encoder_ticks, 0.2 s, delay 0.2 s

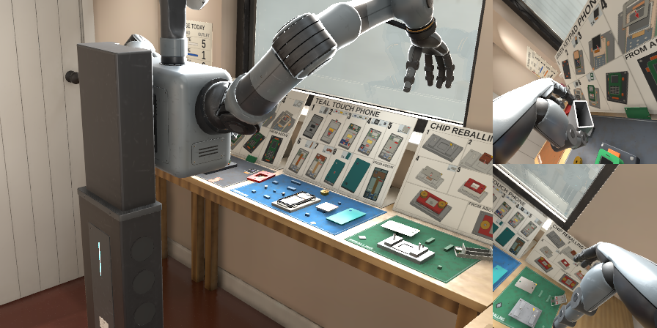R joints 51 132 -32 118 121 -62 18, 467 -421 437, 1 0 -100, 100 0 1, 96, tips 17 -13 122, 29 106 123, 6 107 125, -18 107 121. L joints 75 82 -106 122 23 -90 123, 557 388 125, 16 40 -90, -62 -67 -41, 27, tips 16 -17 124, 26 -75 125, 6 -45 64, -14 -43 57. Torso joints 643. Base. Camera -720 -1128 667, 63 70 -32, 75 -66 3
2633,3553,1689,3386,3421,1346,2252,96,17,-13,122,29,106,123,6,107,125,-18,107,121,2899,2979,837,3435,2305,1027,3447,27,16,-17,124,26,-75,125,6,-45,64,-14,-43,57,643,0,0,2048

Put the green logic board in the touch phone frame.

2633,3553,1689,3386,3420,1346,2252,96,17,-13,122,29,106,124,6,107,125,-18,107,121,2860,3038,870,3448,2314,1019,3604,11,19,-33,121,25,-59,122,6,-45,63,-13,-43,56,643,0,0,2048
